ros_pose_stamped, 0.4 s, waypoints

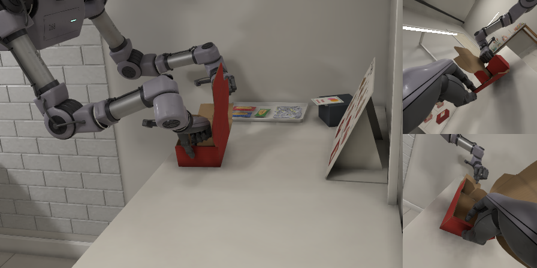R 492 -97 56, 3 26 -96, 11 96 26, 12, tips 15 28 125, 22 64 126, 5 44 73, -11 40 65, -27 38 59. L 505 206 95, 33 -58 -75, -19 73 -65, 0, tips 15 -36 125, 21 -53 126, 5 -44 74, -11 -40 66, -27 -38 59. Base. Camera 931 -1390 588, -29 90 -34, 96 28 -8
right_pose: {position: {x: 0.4921, y: -0.0973, z: 0.0562}, orientation: {x: 0.057, y: 0.989, z: 0.133, w: 0.010}}
right_gripper: {position: 0.0116}
right_thumb: {thumb_x: 0.0151, thumb_y: 0.0276, thumb_z: 0.1247}
right_index: {index_x: 0.0220, index_y: 0.0643, index_z: 0.1256}
right_middle: {middle_x: 0.0050, middle_y: 0.0441, middle_z: 0.0726}
right_ring: {ring_x: -0.0113, ring_y: 0.0397, ring_z: 0.0652}
right_little: {little_x: -0.0271, little_y: 0.0380, little_z: 0.0588}
left_pose: {position: {x: 0.5052, y: 0.2055, z: 0.0952}, orientation: {x: -0.149, y: 0.922, z: -0.333, w: 0.125}}
left_gripper: {position: 0.0000}
left_thumb: {thumb_x: 0.0152, thumb_y: -0.0364, thumb_z: 0.1247}
left_index: {index_x: 0.0209, index_y: -0.0529, index_z: 0.1264}
left_middle: {middle_x: 0.0050, middle_y: -0.0437, middle_z: 0.0740}
left_ring: {ring_x: -0.0113, ring_y: -0.0401, ring_z: 0.0662}
left_little: {little_x: -0.0271, little_y: -0.0377, little_z: 0.0595}
base: {forward: 0.0000, left: 0.0000, turn_left: 0.000}

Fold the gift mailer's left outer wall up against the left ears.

right_pose: {position: {x: 0.4928, y: -0.0884, z: 0.0585}, orientation: {x: 0.090, y: 0.990, z: 0.112, w: 0.010}}
right_gripper: {position: 0.0108}
right_thumb: {thumb_x: 0.0150, thumb_y: 0.0280, thumb_z: 0.1247}
right_index: {index_x: 0.0220, index_y: 0.0640, index_z: 0.1250}
right_middle: {middle_x: 0.0050, middle_y: 0.0435, middle_z: 0.0739}
right_ring: {ring_x: -0.0114, ring_y: 0.0398, ring_z: 0.0655}
right_little: {little_x: -0.0274, little_y: 0.0379, little_z: 0.0595}
left_pose: {position: {x: 0.5056, y: 0.2081, z: 0.0568}, orientation: {x: -0.134, y: 0.931, z: -0.317, w: 0.119}}
left_thumb: {thumb_x: 0.0164, thumb_y: -0.0499, thumb_z: 0.1199}
left_index: {index_x: 0.0196, index_y: -0.0410, index_z: 0.1211}
left_middle: {middle_x: 0.0050, middle_y: -0.0437, middle_z: 0.0700}
left_ring: {ring_x: -0.0113, ring_y: -0.0402, ring_z: 0.0624}
left_little: {little_x: -0.0271, little_y: -0.0377, little_z: 0.0560}
